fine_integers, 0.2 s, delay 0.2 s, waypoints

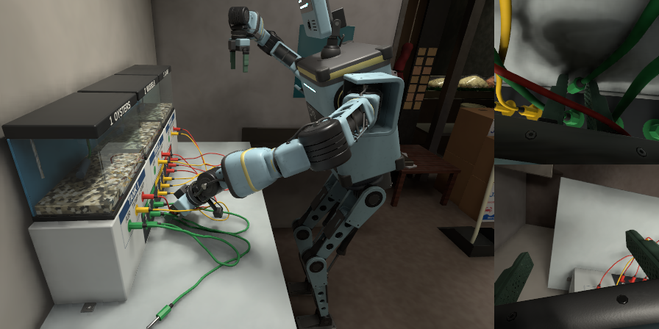R 402 -257 376, -1 0 -100, -41 91 1, 110. L 635 350 17, 64 -30 -70, 43 90 0, 21. Base. Camera 476 1118 545, -8 -90 -42, -100 8 3
40186,-25709,37646,6570,-30581,-117,11000,63457,34983,1668,5205,23041,-2127,2112,0,0,0

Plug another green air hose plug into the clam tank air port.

40083,-25818,37644,6570,-30586,-116,11000,64040,34738,1668,6403,22913,-2611,2145,-13,-49,-1
